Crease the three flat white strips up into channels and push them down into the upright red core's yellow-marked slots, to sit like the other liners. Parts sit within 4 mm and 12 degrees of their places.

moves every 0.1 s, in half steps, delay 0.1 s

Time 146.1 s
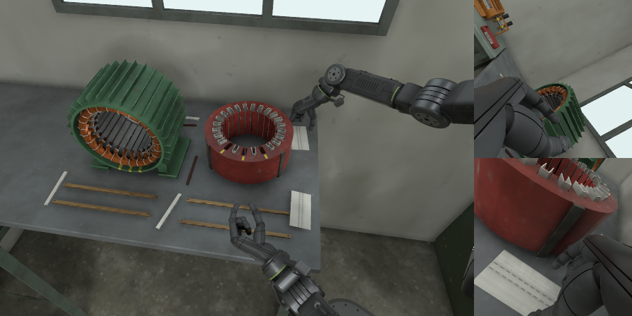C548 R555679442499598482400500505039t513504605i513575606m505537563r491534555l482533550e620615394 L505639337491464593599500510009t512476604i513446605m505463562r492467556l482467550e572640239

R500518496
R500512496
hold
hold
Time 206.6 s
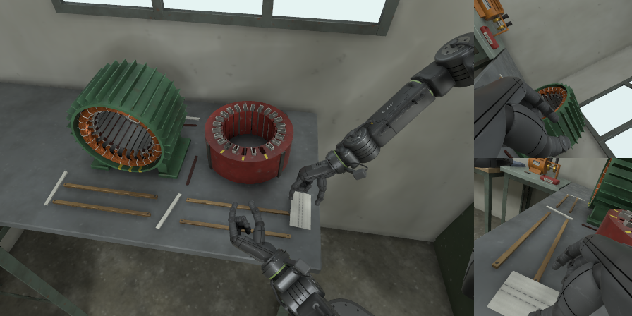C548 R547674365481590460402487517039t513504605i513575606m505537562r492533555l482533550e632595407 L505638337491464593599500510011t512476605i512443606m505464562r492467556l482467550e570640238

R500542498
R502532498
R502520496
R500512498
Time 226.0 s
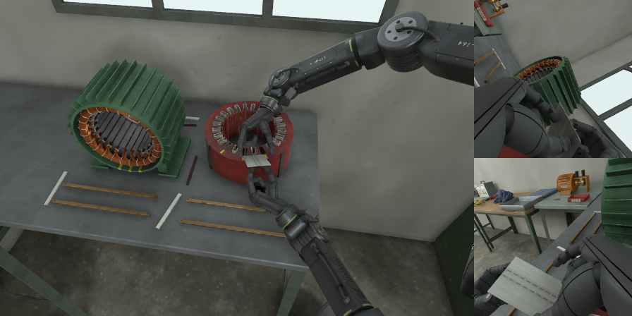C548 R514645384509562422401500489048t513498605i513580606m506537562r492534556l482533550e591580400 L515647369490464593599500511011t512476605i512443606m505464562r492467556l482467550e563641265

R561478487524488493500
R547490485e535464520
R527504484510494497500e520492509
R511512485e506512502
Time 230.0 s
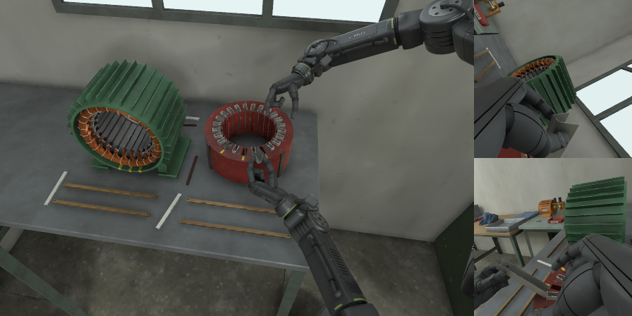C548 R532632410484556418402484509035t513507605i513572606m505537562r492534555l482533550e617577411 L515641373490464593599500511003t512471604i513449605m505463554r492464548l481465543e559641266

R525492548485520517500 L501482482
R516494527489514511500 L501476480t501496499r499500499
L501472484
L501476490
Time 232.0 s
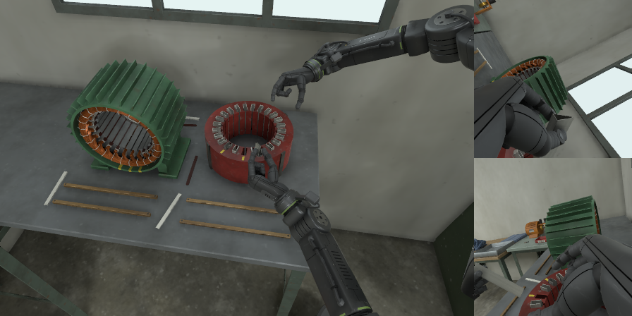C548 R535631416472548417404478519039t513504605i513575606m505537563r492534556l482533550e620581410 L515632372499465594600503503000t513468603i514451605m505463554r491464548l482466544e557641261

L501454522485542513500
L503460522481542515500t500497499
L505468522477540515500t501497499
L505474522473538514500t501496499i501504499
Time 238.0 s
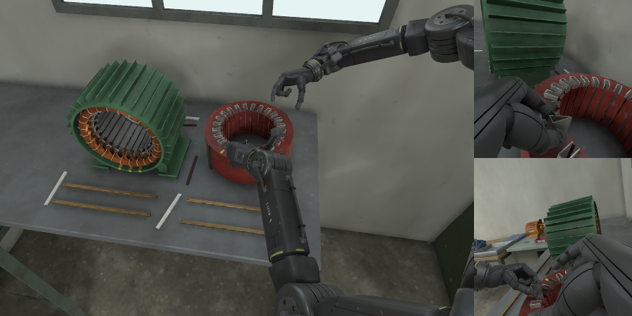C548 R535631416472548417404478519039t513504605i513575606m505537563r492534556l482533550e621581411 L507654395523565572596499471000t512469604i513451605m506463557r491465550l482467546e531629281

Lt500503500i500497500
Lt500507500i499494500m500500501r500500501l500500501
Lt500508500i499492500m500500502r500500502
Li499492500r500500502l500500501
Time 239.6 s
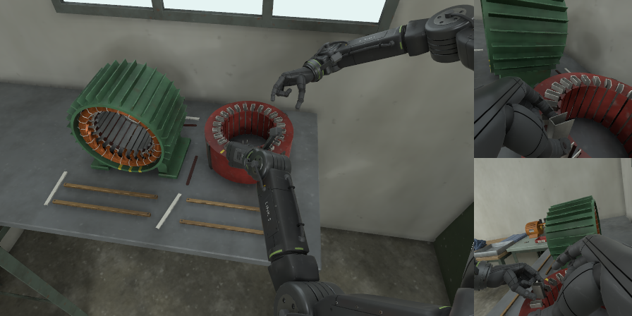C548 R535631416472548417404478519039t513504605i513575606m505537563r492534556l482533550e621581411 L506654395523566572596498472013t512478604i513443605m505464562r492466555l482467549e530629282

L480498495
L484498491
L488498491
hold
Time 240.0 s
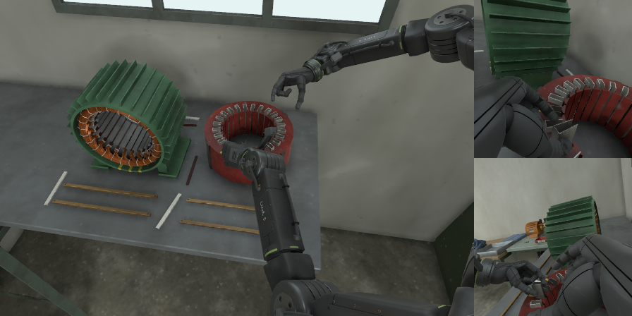C548 R535631416472548417404478519039t513504605i513575606m505537563r492534556l482533550e621581411 L503654395523566572596498472015t513481605i513443605m505464562r492466555l482467549e529628282

L500498496
L510496497
L516490497
L516480497t500497499
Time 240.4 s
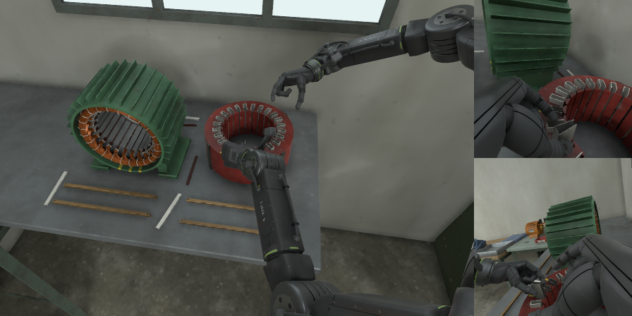C548 R535631417472548417404478519039t513504605i513575606m505537563r492534556l482533550e621581411 L504654395522566572596498472015t513481605i513443605m505464562r492466555l482467549e529628282

L514468497t500497500
L512460497t500499500
L508462494
L506470494t500501500
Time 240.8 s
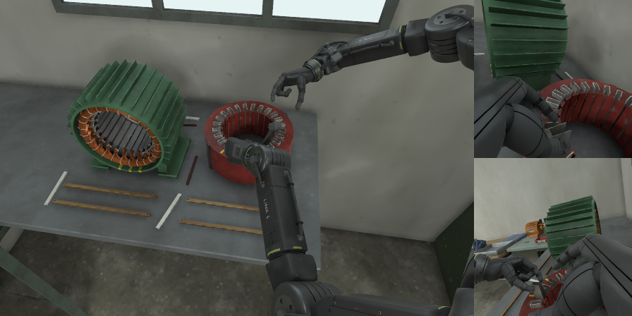C548 R535631416472548417404478519039t513504605i513575606m505537563r492534556l482533550e621581411 L506649395522566572596498472012t513478604i513443605m505464562r492466555l482467549e529628281

L502480494
hold
hold
hold
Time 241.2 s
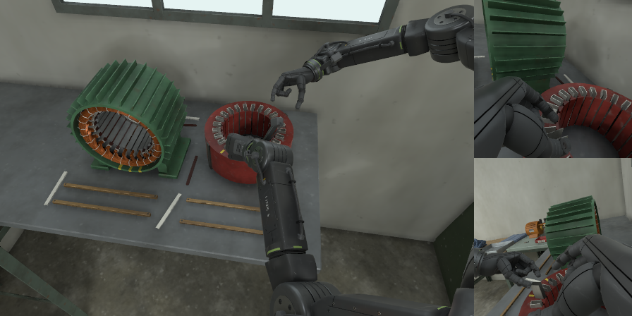C548 R535631416472548417404478519039t513504605i513575606m505537563r492534556l482533550e621581411 L507646394522566572596498472013t512479604i513443605m505464562r492466555l482467549e529628281

hold
Lt500495500i500504500
hold
Li500504500
Lt500496500i500505500
Lt500496500
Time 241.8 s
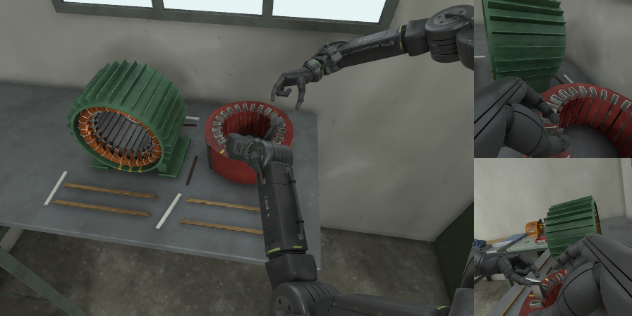C548 R535631416472548417404478519039t513504605i513575606m505537563r492534556l482533550e621581411 L506646394522566572596498472007t513474604i513446605m505464562r492466555l482467549e529628281

Lt500496500i501505500
Lt500496500i501505500
Lt500496500i501505500
L502498498t500496500i500505500
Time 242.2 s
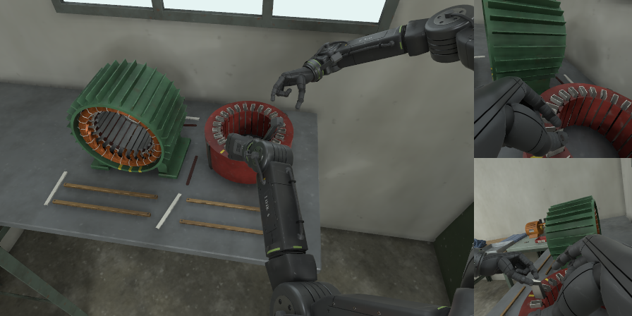C548 R535631416472548417404478519039t513504605i513575606m505537563r492534556l482533550e621581411 L506646394522566572596498472000t513470604i514451605m505463562r492466555l482467549e529628281

Lt500496500i500505500
Lt500496500
Lt500498499
L500504496t501491497i502510496m500500499r500500499
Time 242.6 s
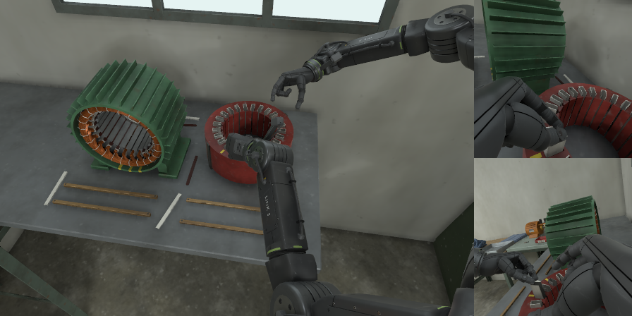C548 R535631416472548417404478519039t513504605i513575606m505537563r492534556l482533550e621581411 L507646395522566572596498472000t513466605i514456606m505463562r492466555l482467549e529628281

L500514496t502483493i504518492m501500497r500500497l500500498
L500522496t502482493i504519492l501500498e498500500
L500526496t501491497i502508497m500500497
L500528496t501497499i501504499m500500497r500500498l501499498
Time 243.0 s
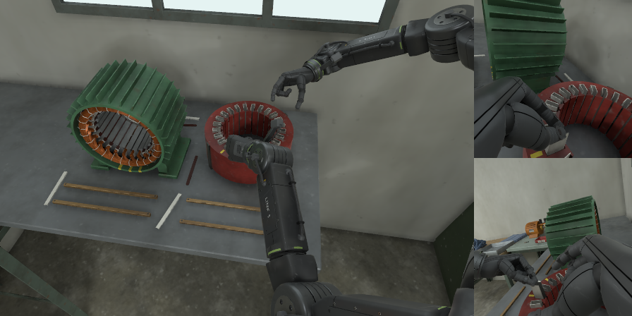C548 R535631416472548417404478519039t513504605i513575606m505537563r492534556l482533550e621581411 L507648394523566572596498472000t512465604i514458605m505463560r492466553l482467548e529629281

L500530496t501497499i501501499r500500498l500500498
L502526498t500497499i499500500m500500499r500499499l500500499
L502522498t500494498i500503499
L500516496l500500501
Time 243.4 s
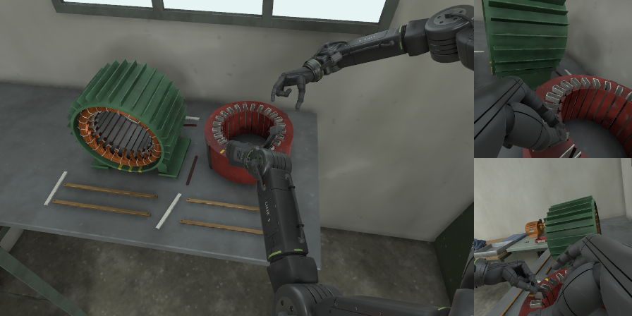C548 R535631416472548417404478519039t513504605i513575606m505537563r492534556l482533550e621581411 L507653394523566572596498472000t512467605i515458605m505463557r492466551l482466546e530629281

L500512494
L498508492
L499504490l500500499
Lt500495498i501503499
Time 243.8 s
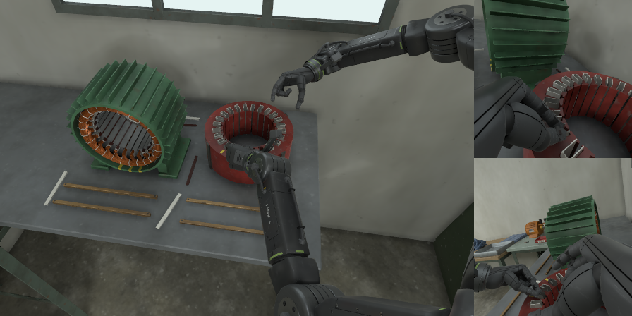C548 R535631416472548417404478519039t513504605i513575606m505537563r492534556l482533550e621581411 L507655394522565572596498472000t513466604i514458605m505463558r492465551l482466547e531630280

Lt500487495i502511495
L498502494t501485495i503513494m500500499r500500499
Lt500490497i501508497
Lm500499500
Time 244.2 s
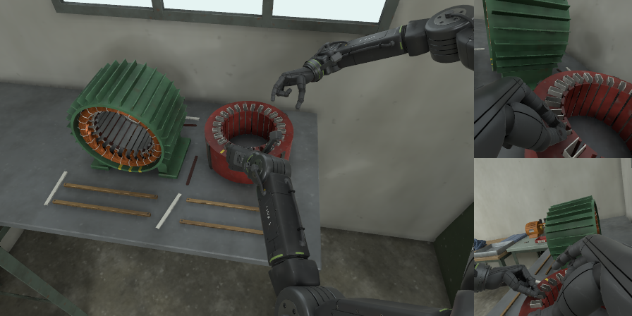C548 R535631416472548417404478519039t513504605i513575606m505537563r492534556l482533550e621581411 L507655394523565572596498472000t513467605i515460604m505463557r492465551l482467546e531630280

Lm500500501r500500501l501500501
Lt501487496i501506497
Lt501485495i500508496
Lt501484495i500510496m500500499r500500499l500500499
Lt501482494i499510495
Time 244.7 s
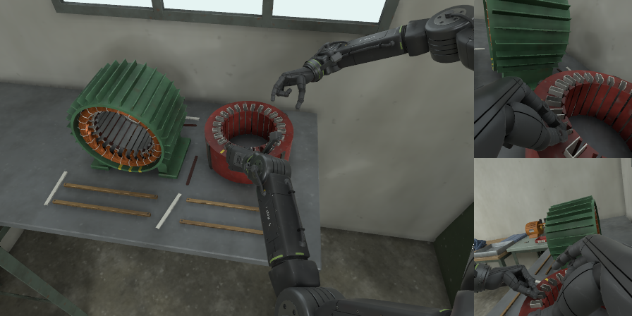C548 R535631416472548417404478519039t513504605i513575606m505537563r492534556l482533550e621581411 L507656393523565572596498472000t513468605i518462604m505463558r492465552l482467547e531630280

Lt501481494
Lt502480493i500513493m500500499r500500499l500499499
Lt502479492i502515492m500500499
L498500498t503479491i503515492r500499499
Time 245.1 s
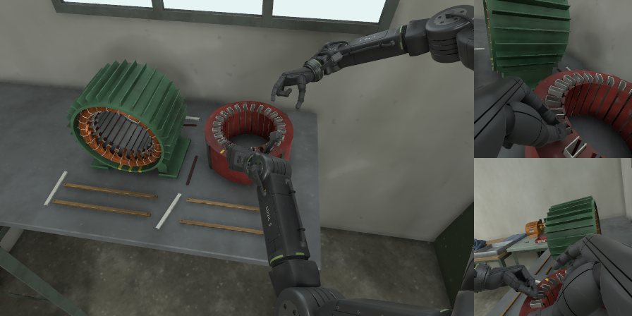C548 R535631416472548417404478519039t513504605i513575606m505537563r492534556l482533550e620581411 L507655393523565572596498472000t512466605i515462604m505463557r492465550l482466545e531630280

L498494498t503478491i503516492m500500499
L498488498t503481493i502513494m500500501r500500501l500500501
L492476502t503491497i501503499m500500504l501501502
L488470507t504500500i499493502m500500505l500501503
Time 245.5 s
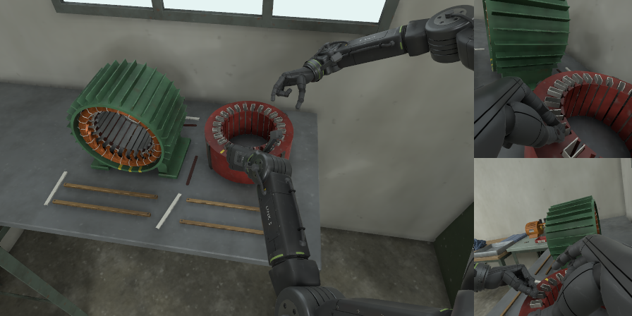C548 R535631416472548417404478519039t513504605i513575606m505537563r492534556l482533550e620581410 L507655394523565572596498472000t509466605i515463604m505463556r492465550l482466545e531630280

L483472513498502496500t504506500i498487502m500500505r500500502l500501503
L483480517496504492500t504511500i498481502l500501503
L481490517495506488500t503515499i498480500
L481494517493506486500t501518499i499480499r500500502
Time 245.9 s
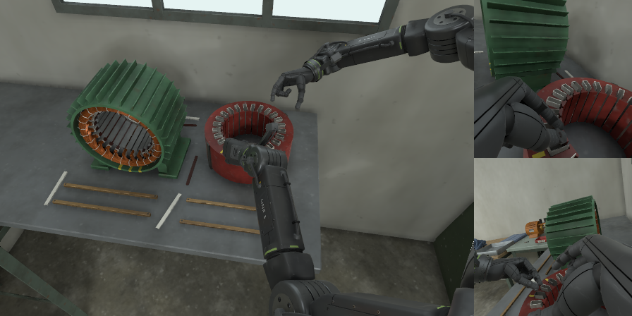C548 R535631416472548417404478519039t513504605i513575606m505537563r492534556l482533550e621581411 L504651396525566571595495471004t512472605i514449606m505463562r492465552l482467549e527626283

L481496517493506486500t500519499i499482499l500500501
L481496515493504486500t500514500
L487498511r500500501
L494502506498502494500r500501501
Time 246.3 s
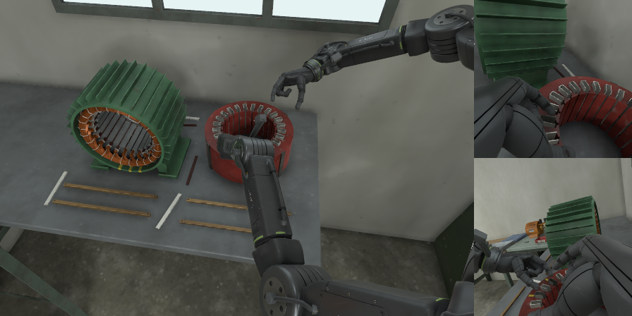C548 R535631416472548417404478519039t513504605i513575606m505537563r492534556l482533550e621581411 L501651399532566568594487468032t513491604i513430605m505463562r492465554l482467550e525623287

L498504500
hold
Lr500500501
hold
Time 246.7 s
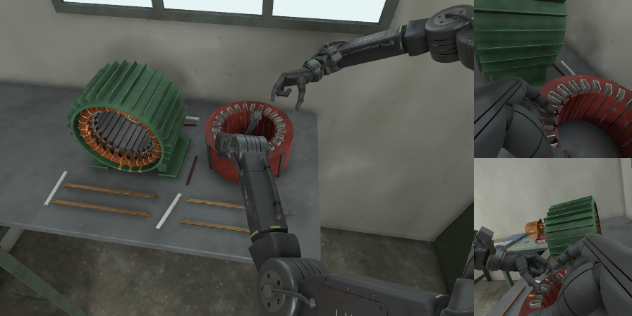C548 R535631416472548417404478519039t513504605i513575606m505537563r492534556l482533550e621581411 L501651400534566567593484467036t513494605i512427605m505463562r492466555l482467550e524622288

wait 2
L500508498e496494504
L500516498
L500522496
L500520496
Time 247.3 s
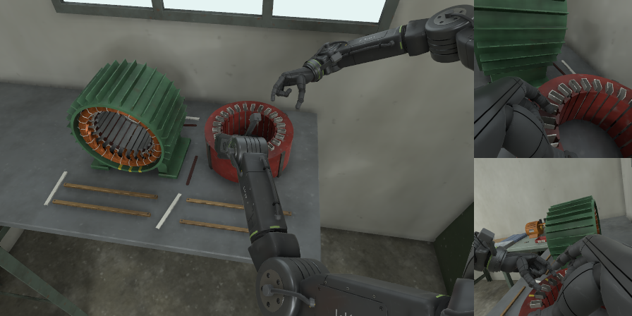C548 R535631416472548417404478519039t513504605i513575606m505537563r492534556l482533550e621581411 L501652400534566567593484468036t513494605i512427605m505463562r492466556l482467550e524621288

L503514490
L503506486
L503500482
L503500482
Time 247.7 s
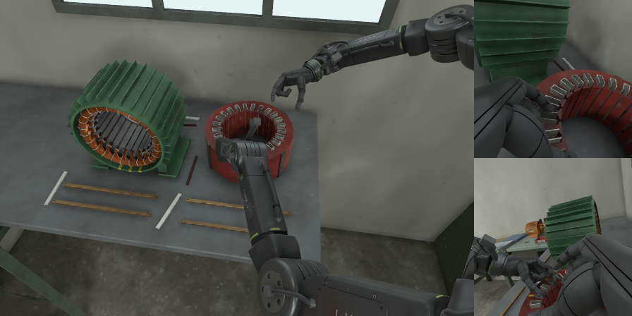C548 R535631417472548417404478519039t513504605i513575606m505537563r492534556l482533550e621581411 L501655399534566567593485467037t513494605i513427605m505463562r492466556l482467550e524622287

L503500484
L503500486
hold
L498498494
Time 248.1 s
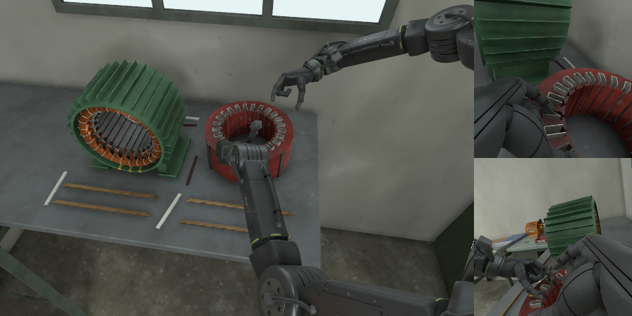C548 R535631417472548417404478519039t513504605i513575606m505537563r492534556l482533550e621581411 L501655397534566567593485467037t513494605i514426605m505463562r492466556l482467550e524623285

L494498500
L490494505i498502501
L490482507i497502501
L494472508
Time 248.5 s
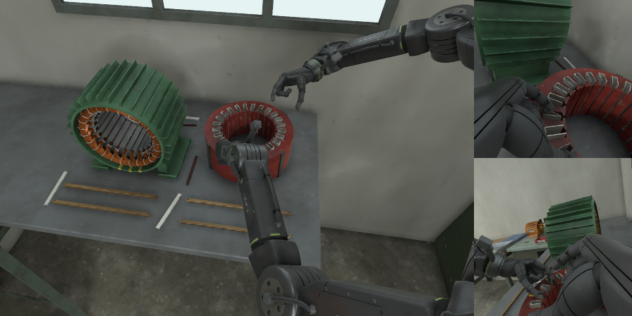C548 R535631416472548417404478519039t513504605i513575606m505537563r492534556l482533550e621581411 L501655398534566567593485467037t513494605i513427605m505463562r492466556l482467550e524623286

L498474504i499502500
Li501500499
hold
hold
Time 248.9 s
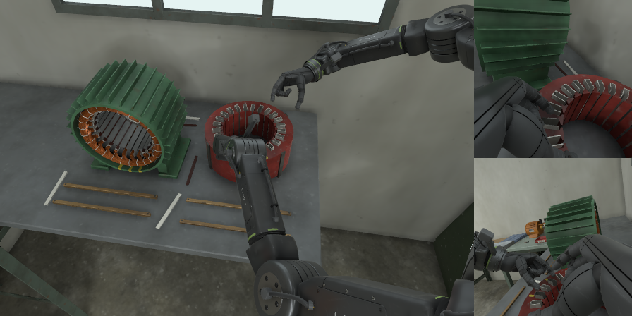C548 R535631416472548417404478519039t513504605i513575606m505537563r492534556l482533550e621581411 L500652399534566567593484468036t513494605i511428606m505463562r492466556l482467550e523622287

hold
L500486496
L500474496
L500458496
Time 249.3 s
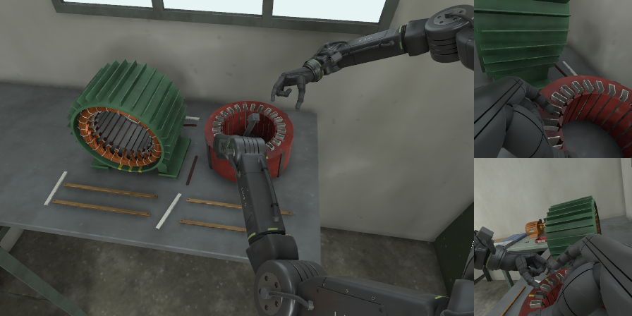C548 R535631416472548417404478519039t513504605i513575606m505537563r492534556l482533550e621581411 L500651399534566567593484467036t513494605i512427605m505463562r492466556l482467550e523621287

L500450498
L500460498
hold
L502490496
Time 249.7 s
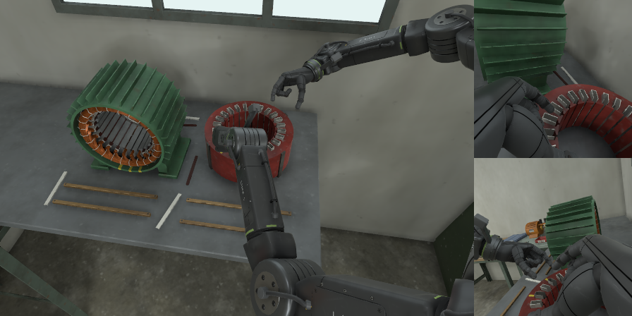C548 R535631416472548417404478519039t513504605i513575606m505537563r492534556l482533550e621581411 L500644399534566567593484468036t513494605i512427605m505463562r492466556l482467550e522620287

hold
hold
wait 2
B500499501
B500495509
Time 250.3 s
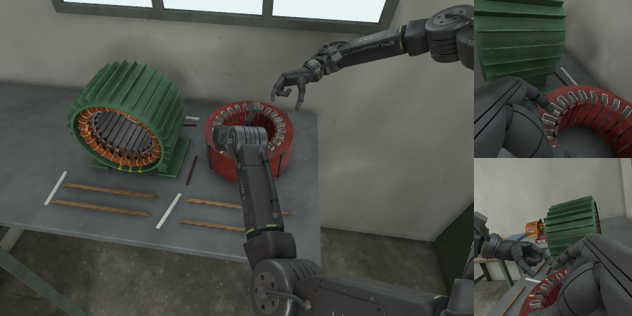C548 R535631416472548417404478519039t513504605i513575606m505537563r492534556l482533550e621581411 L500644399534566567593484467036t513494605i512427605m505463562r492466556l482467550e521620287

B501488523
B502479540
B503472554
L502500502 B504467563
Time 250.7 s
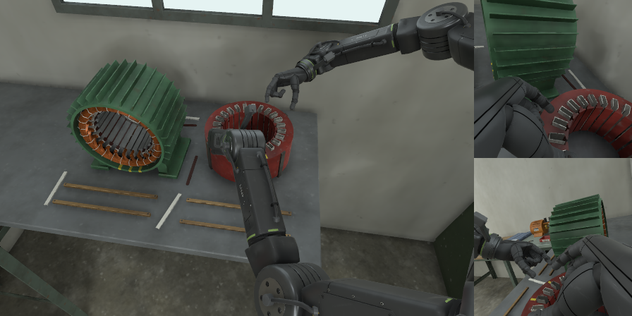C548 R527630414479548415403478511039t513504605i513575606m505537563r492534556l482533550e611581418 L494643394529566570596484475036t513494605i512427605m505463562r492466556l482467550e526620284

B505464568
B505463569
B504466566
B503471557
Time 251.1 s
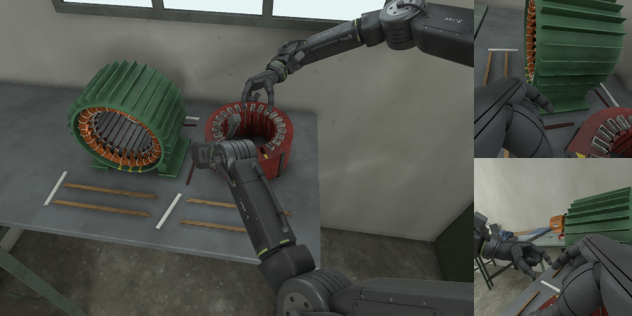C548 R513631410494548412403478494039t513504605i513575606m505537563r492534556l482533550e597581426 L483644384516566573598484492036t513494605i512427605m505463562r492466556l482467550e533620282

B502477544
B502485529
hold
hold
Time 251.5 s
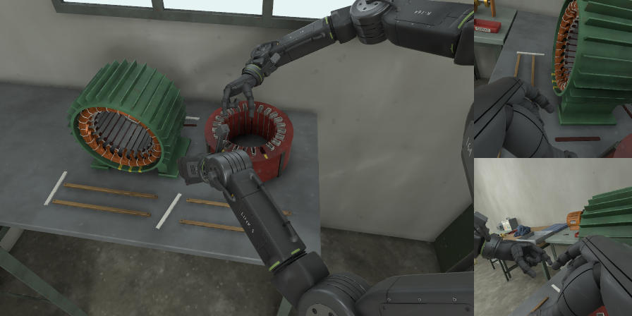C548 R501631404507548412404478480039t513504605i513575606m505537563r492534556l482533550e583581432 L476644374505566575599484506036t513494605i512427605m505463562r492466556l482467550e539620279

hold
hold
hold
hold
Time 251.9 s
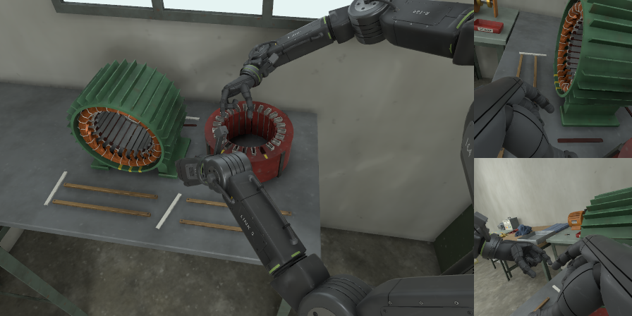C548 R501630403507548412404478481039t513504605i513575606m505537563r492534556l482533550e583581432 L476644374506566575599484506036t513494605i512427605m505463562r492466556l482467550e539620279

hold
hold
hold
hold
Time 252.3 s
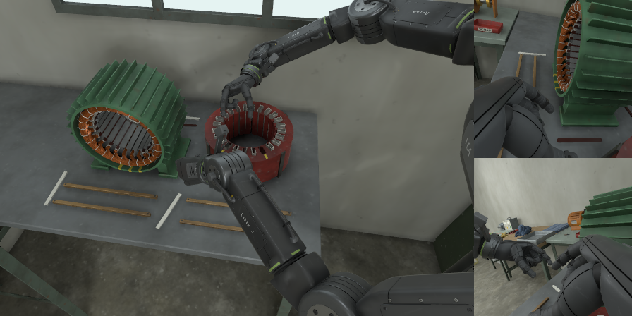C548 R501631404507548412404478481039t513504605i513575606m505537563r492534556l482533550e583581432 L476644374506566575599484506036t513494605i512427605m505463562r492466556l482467550e539620280

hold
hold
R494494492502504506500t500504500i500496500 Lt500495500i500506500
R485490487503510512500t500510500i500490500 Lt500490500i500512500
R473482482507516520500t500510500i500490500 Lt500489500i500512500
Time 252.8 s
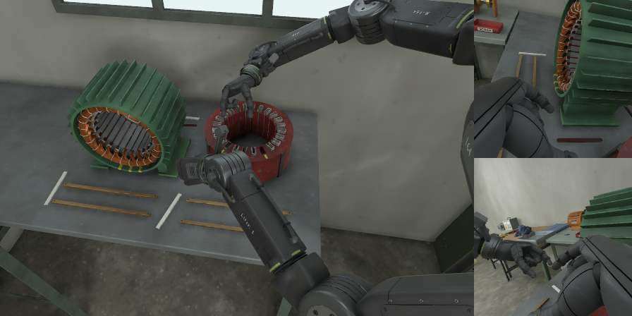C548 R501630404505548412405476482037t513505605i513573606m505537563r492534556l482533550e583581432 L476644374506566575599484506033t513492605i512430605m505463562r492466556l482467550e539620280

R467476480509522527500t500509500i500490500 Lt499489500i500512500
R461470482508528533500t500503500i500495500 Lt500491500i500505500
R459468486510532533500t500502500i500496500 Lt500497500i500505500
R458466492510534533500t500503500 Lt500496500
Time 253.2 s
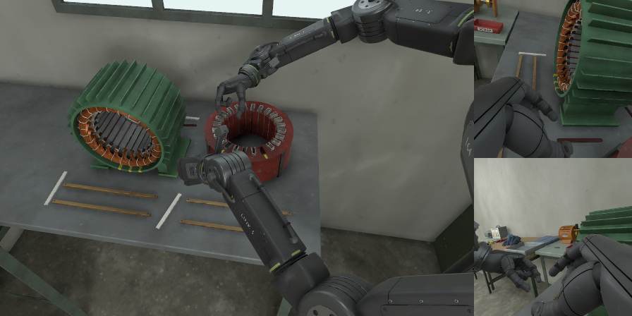C548 R495627401490551414407465490022t513515605i513563606m505537563r492534556l482533550e586581433 L476644374506566575599484506016t512481605i512442605m505463562r492466556l482467550e539620280

R458464498510536529500t500502499i500496499m500500499r500500499 Lt500497499i500504499
R460464506509540527500t500508498i501491498m500500498r500500498l500500499 Lt501487497i502512497m500500499r500500498l500500499
R463464512509542525500t500501500i500500499m500500499r500500499l501500500 Lt500497499i500502499m500500501r500501500l501500500
R467466520509544521500i500503500 Lt501491498i502508498m500500499r500500499l500500499
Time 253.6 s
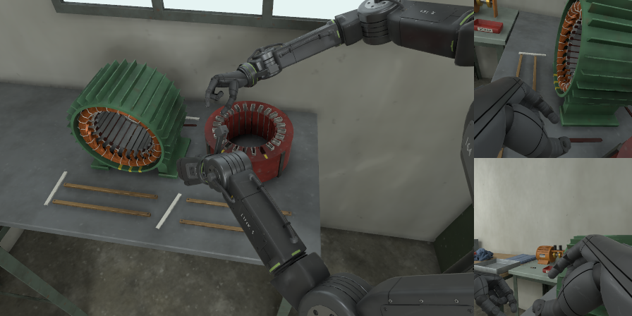C548 R486621402461551423415448508014t513519604i513556604m505537562r492534555l482533549e591585435 L476644374506566575599484506004t513473603i513450604m505463562r492466555l482467550e539620280

R470466528509544519500i499505501m500500501r500500501 Lt499505502i499494502m500500501r500500501l500500501
R472470536507546514500
R475474545507546510500
R481480553506546506500 Lt500503500
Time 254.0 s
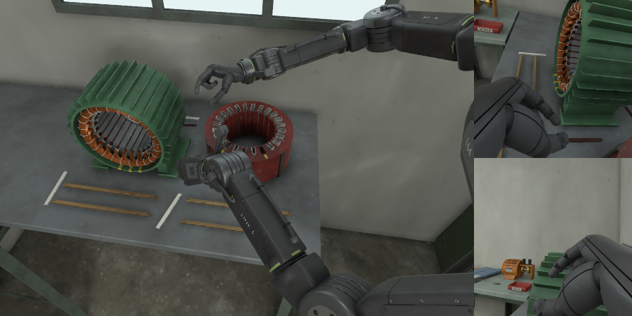C548 R481617406441550436424440524018t513518605i513561605m505537562r492534555l483533550e595590435 L476644374506566575599484506006t513474604i513447605m505463562r492466555l482467550e539620280

R487486559506548502500
R492496570504548498500
R498504576502548494500
R503514584499548490500
